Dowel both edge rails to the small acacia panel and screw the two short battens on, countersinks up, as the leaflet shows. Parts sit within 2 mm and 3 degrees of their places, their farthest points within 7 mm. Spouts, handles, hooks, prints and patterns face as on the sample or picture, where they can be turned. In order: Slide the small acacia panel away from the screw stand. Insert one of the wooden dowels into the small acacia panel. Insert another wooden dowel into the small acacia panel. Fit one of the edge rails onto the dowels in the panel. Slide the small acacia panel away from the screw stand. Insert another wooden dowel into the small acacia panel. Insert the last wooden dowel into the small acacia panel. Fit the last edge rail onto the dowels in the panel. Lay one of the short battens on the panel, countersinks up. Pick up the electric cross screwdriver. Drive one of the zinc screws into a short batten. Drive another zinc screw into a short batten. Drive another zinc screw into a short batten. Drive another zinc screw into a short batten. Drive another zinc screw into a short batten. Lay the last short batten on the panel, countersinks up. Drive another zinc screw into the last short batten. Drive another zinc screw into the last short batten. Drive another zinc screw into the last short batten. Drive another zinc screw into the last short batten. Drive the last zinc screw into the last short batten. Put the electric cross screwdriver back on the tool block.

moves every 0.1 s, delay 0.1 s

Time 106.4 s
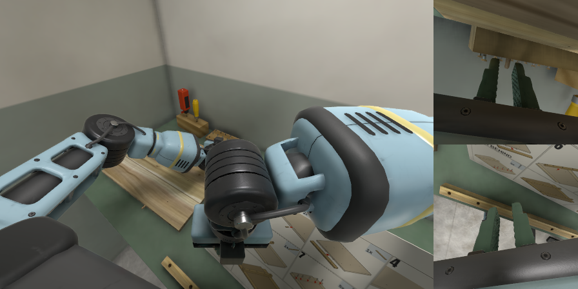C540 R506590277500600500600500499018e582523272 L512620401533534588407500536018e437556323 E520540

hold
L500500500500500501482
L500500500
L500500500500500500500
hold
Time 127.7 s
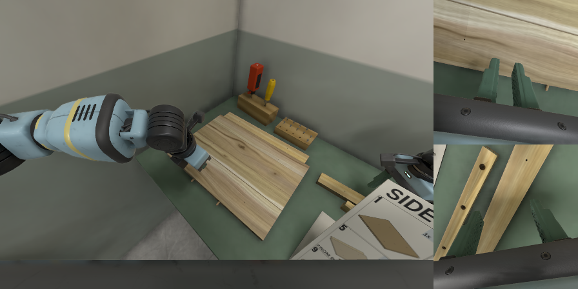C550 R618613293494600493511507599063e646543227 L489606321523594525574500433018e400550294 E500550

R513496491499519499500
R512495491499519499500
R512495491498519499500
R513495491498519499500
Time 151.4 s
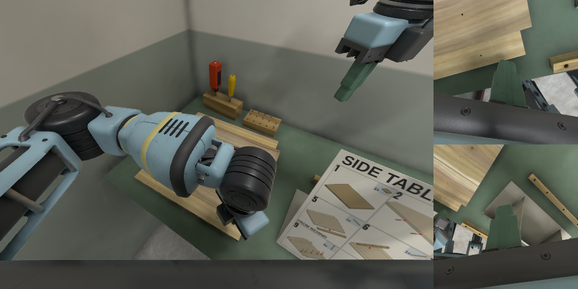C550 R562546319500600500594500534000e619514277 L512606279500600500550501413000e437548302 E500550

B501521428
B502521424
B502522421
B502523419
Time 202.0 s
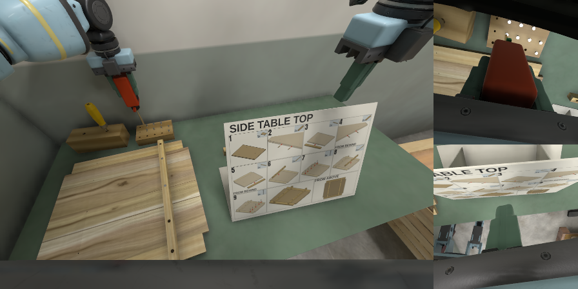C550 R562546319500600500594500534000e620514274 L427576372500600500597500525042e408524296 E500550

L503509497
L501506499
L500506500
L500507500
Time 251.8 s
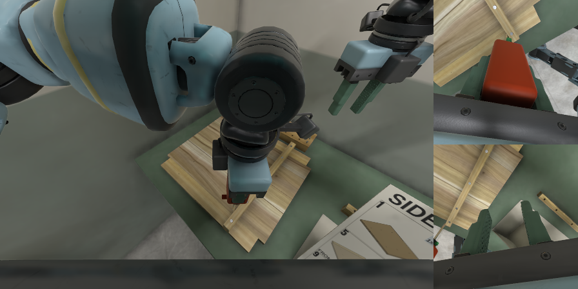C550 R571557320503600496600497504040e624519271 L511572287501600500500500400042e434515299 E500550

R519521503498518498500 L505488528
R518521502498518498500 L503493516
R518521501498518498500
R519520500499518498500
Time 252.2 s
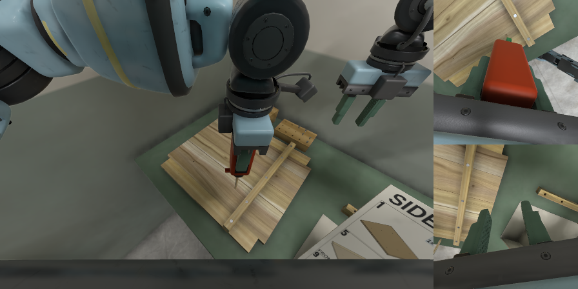C550 R579566321505600492597493477040e628523269 L513567299500600500500500400042e435515299 E500550

R518520499499518497500e506504493
R518519498498518497500
R518518497499518497500
R518518494499518497500
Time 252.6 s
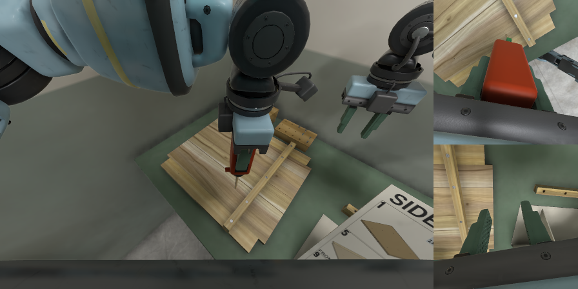C550 R587574320506599488587489451040e630526266 L513566299500600500500500400042e435515299 E500550

R518518492499518497500
R518517491499518497500
R517516489499518496500
R517515487499518496500
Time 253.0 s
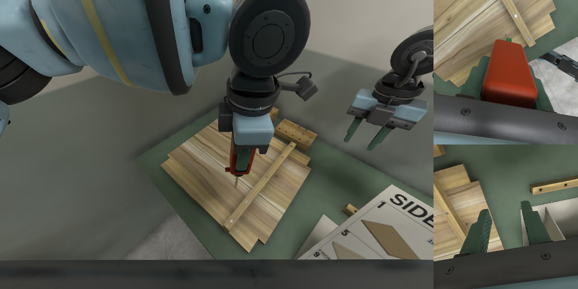C550 R595582317507599485569484430040e634530261 L513566299501600500500500400042e435515299 E500550

R518515486499518496500
R517515485499518496500
R517515484499518496500
R516514483499517495500
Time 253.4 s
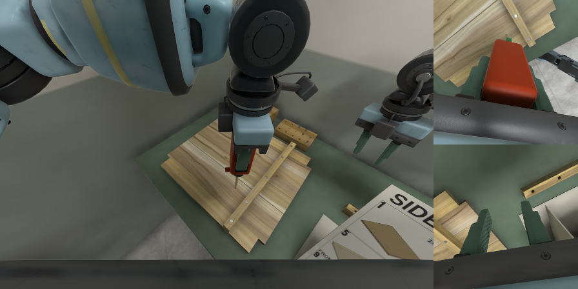C550 R603589311509598481546479414040e638533256 L513566299501600500500500400042e435515299 E500550

R515513482499517495500
R515513482500518495500
R514513481500518495500
R513512480499517495500
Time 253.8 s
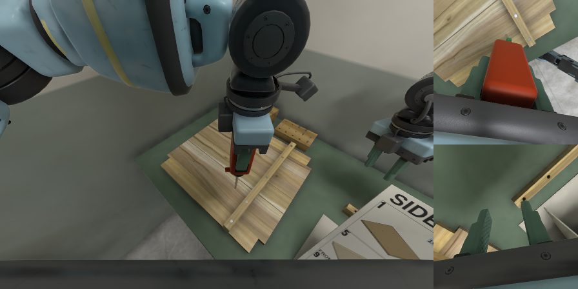C550 R610595303511597477520476405040e641536248 L513566299501600500500500400042e435515299 E500550

R512512479499517495500
R511512478500518494500
R510511477500517494500
R509510476500517494500
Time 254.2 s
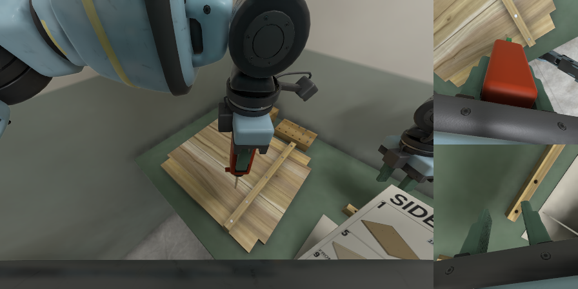C550 R615600294512596474491475404040e644539240 L513566299501600500500500400042e435515299 E500550

R508510475500517494500
R508510475500517494500
R508510475500517494500
R508510475500517493500
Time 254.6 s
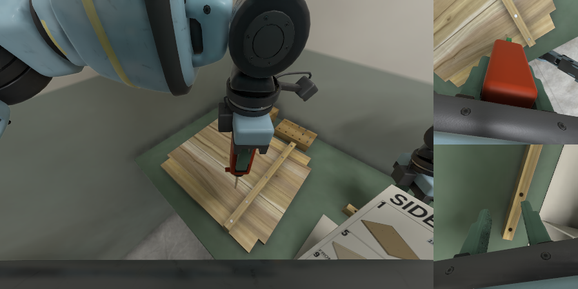C550 R618604283514594470465477409040e645542231 L513566299501600500500500400042e435515299 E500550

R508510475500517493500
R508510475500517494500
R508510475499517494500
R507509477500516494500
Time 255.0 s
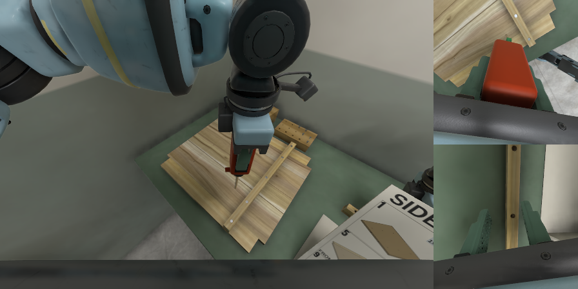C550 R622609272515593466440482422040e646544222 L513566299501600500500500400042e435515299 E500550

R505507481500513495500e499505482
R503504489500508497500e499505489 Le500497499
hold
R500500500
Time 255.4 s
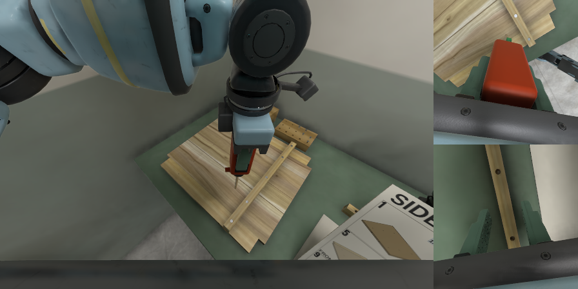C550 R624612264515592463425486435040e646545215 L513566299500600500500500400042e435515299 E500550

hold
hold
hold
R497514504500499501500
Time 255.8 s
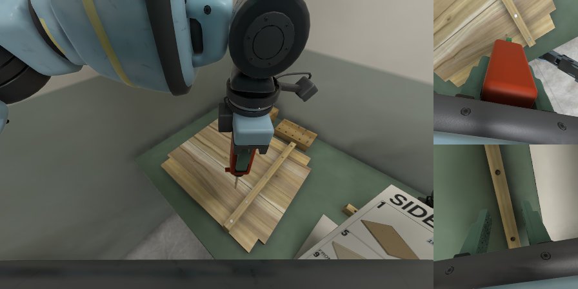C550 R624612264515592463425486435040e646546215 L513567299500600500500500400042e435515299 E500550

R494526508500498501500
R496526505
R499520500
R501516495
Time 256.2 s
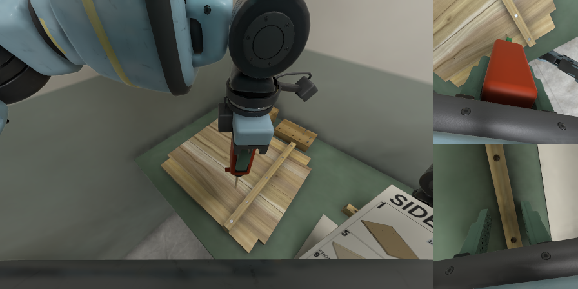C550 R623621265515592463426486434040e646545220 L513567299500600500500500400042e435514299 E500550

R502514494
R502509496
hold
hold
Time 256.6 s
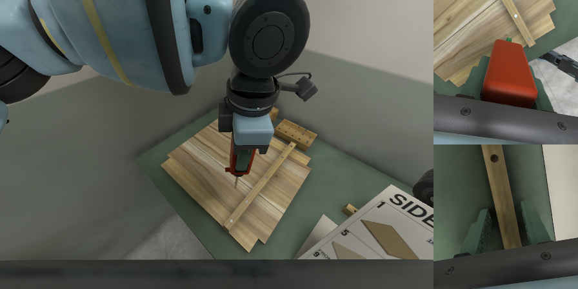C550 R623626264515592463426486434040e646545221 L513567299500600500500500400042e435515299 E500550

R500499500500500500460
hold
R500500500
hold
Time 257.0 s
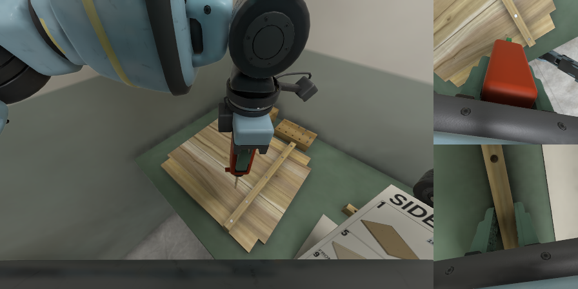C550 R623626264515592463426486434023e646545221 L513567299500600500500500400042e435515299 E500550

hold
hold
R499496499 L481503500500493500500
R499488500 L462507500500486500500
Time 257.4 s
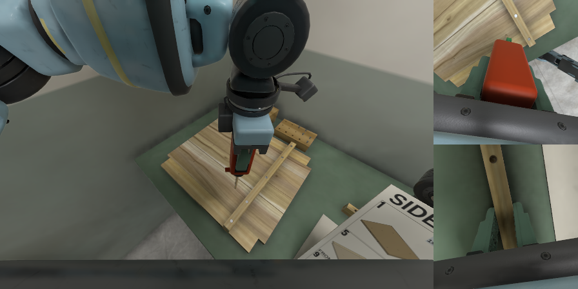C550 R623626264515592463426486434021e646545220 L512567299500600500501500400042e435515299 E500550

R496474503500499500500 L450508500499483500500e453503494
R492465509500497500500 L447509499499482500500e450501489
R483473523501492501500 L447509499500482500500
R472487537502488502500 L448509499500482501500
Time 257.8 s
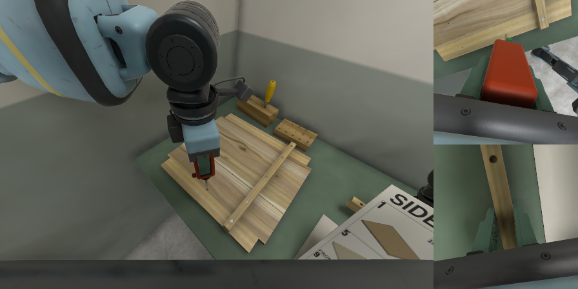C550 R621614267516592465429486431021e646545219 L490571299501600500527500404042e415516297 E500550

R466494544502486502500 L448509500500482501500
R465495546503486502500e489488556 L447510500499482501500e453508476
R465495545503486503500e485487553 L447510499499481500500e453509471
R466495544503485503500e482488550 L448509499500481500500e455510468
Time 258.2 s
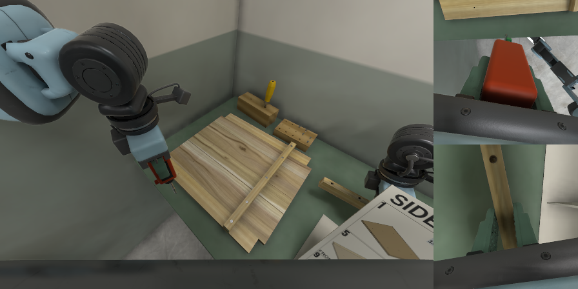C550 R607612286519594472445487418021e644541240 L467576299500600500553500415042e393519288 E500550

R465496544503485502500 L448509499500482500500e459511465
R464495544504486502500 L448509500500482501500
R463492541503486502500 L448510499500482501500
R461488538503485502500 L448510499500482500500
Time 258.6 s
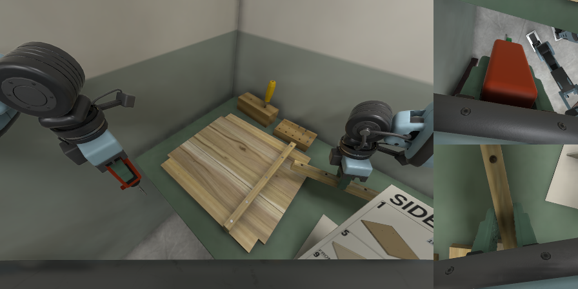C550 R591610306520596481465489407021e634537262 L444580299500600500574500433042e374525272 E500550

R458484533503484502500 L448509499500482500500
R456480527503484501500 L448509500500482501500
R456476520503484500500e471486527 L453508499500483501500
R455473515503484500500e470482524 L461507499500486500500
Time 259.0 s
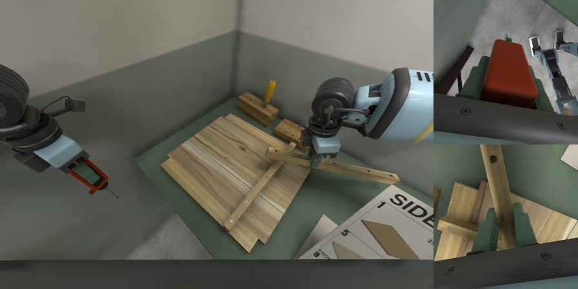C550 R573602320522597490489493401021e622534277 L421585299500600500590500456042e361533254 E500550

R454471511503484500500e470481521 L478503499500492500500
R453471508503484500500 L493500500
R452477507503484499500
R449484507503484499500
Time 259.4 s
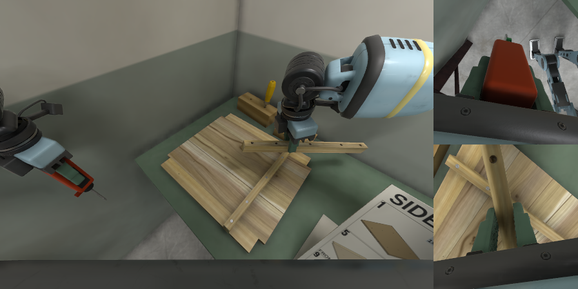C550 R552590325523597500514497401021e609526287 L413586299500600500594500466042e357536245 E500550

R447493507503484498500
R446501507503484497500
R447510507502484497500e451500517
R448517507502484497500
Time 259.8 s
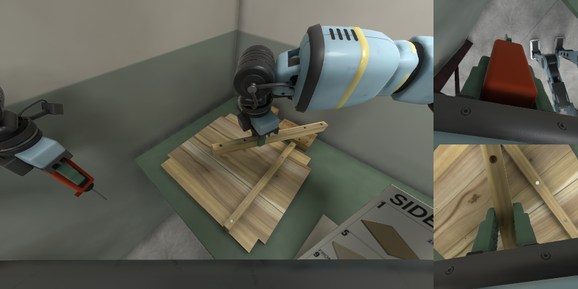C550 R529589328525596510538500407021e590524296 L413586299500600500594500465042e357536245 E500550

R450521506503485497500
R451523506503486497500
R451524507503486497500
R451524506503486497500
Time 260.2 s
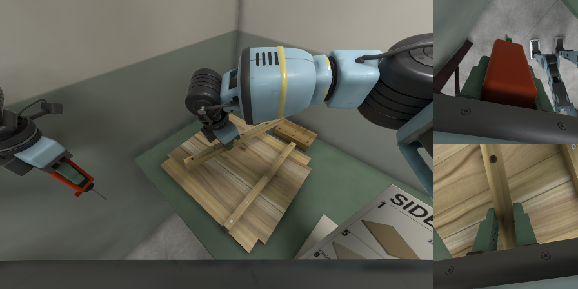C550 R507598331526595519558500418021e568528301 L413586299500600500594500465042e357536245 E500550

R454524506502486497500
R459525506502488498500
R475528504502493499500
R491528502501497499500
